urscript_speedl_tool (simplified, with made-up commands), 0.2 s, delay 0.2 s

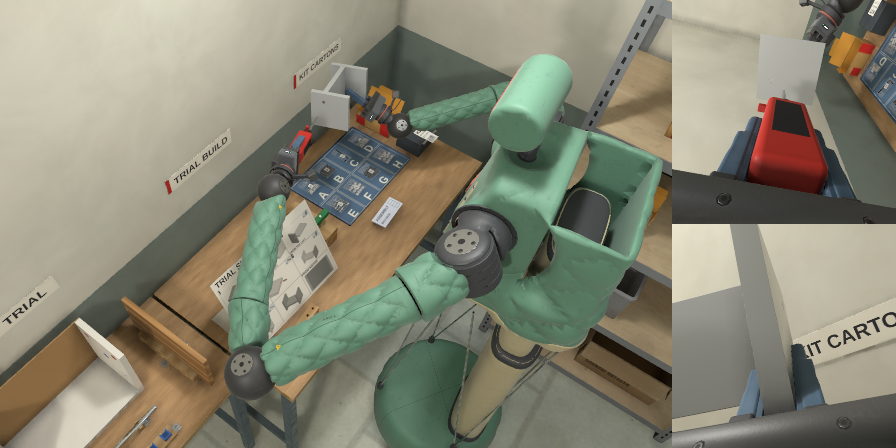R 100 1374 1567, -83 -41 38, 33 18 92, 16. L -59 1274 1204, 30 17 94, -6 99 -16, 42. Base. Camera 2596, 3 81 59, 100 -4 0

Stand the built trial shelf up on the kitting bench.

right: speedl(in_tool([0.082, 0.101, -0.091, -0.15, -0.38, -0.04]), a=5)
right: rq_move(255)
left: speedl(in_tool([-0.010, 0.072, 0.033, -0.52, 0.05, 0.07]), a=5)
left: rq_move(182)
set_base([0.000, 0.000, 0.00])
